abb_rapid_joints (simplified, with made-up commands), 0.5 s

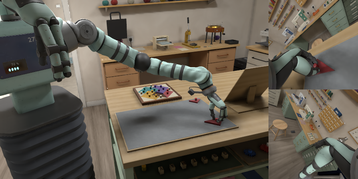R joints 122 48 -92 95 -116 87 -131, 503 -43 442, -1 0 -100, 100 0 -1, 81, tips 13 -10 103, 18 89 104, 3 90 105. L joints 15 54 3 51 89 -58 -22, 445 623 30, 0 0 -100, -100 -1 0, 10, tips 13 -28 104, 20 -50 105, 6 -51 105. Torso joints 368. Base. Camera 829 -135 522, -73 57 -39, 64 77 -6
T_ROB_R: MoveAbsJ [122.1,48.0,-92.0,94.9,-116.1,86.5,-131.1], v10, fine, tool0;
T_ROB_R: g_MoveTo 80.6;
T_ROB_R: Set_thumb [12.6,-10.3,103.3];
T_ROB_R: Set_index [17.8,89.0,104.3];
T_ROB_R: Set_middle [3.4,89.6,105.3];
T_ROB_L: MoveAbsJ [15.3,54.1,3.0,51.1,89.0,-58.2,-21.6], v10, fine, tool0;
T_ROB_L: g_MoveTo 10.2;
T_ROB_L: Set_thumb [12.7,-28.1,104.5];
T_ROB_L: Set_index [20.2,-50.3,105.3];
T_ROB_L: Set_middle [5.6,-51.4,105.1];
Set_torso [367.9];
Set_base [0.0,0.0,0.0];

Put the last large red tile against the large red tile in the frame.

T_ROB_R: MoveAbsJ [122.0,47.9,-92.0,94.8,-116.1,86.5,-131.1], v10, fine, tool0;
T_ROB_L: MoveAbsJ [15.3,54.1,3.0,51.1,88.9,-58.2,-21.6], v10, fine, tool0;
T_ROB_L: g_MoveTo 0.0;
T_ROB_L: Set_thumb [13.0,-34.9,102.9];
T_ROB_L: Set_index [19.5,-45.4,104.7];
T_ROB_L: Set_middle [5.2,-47.0,104.2];
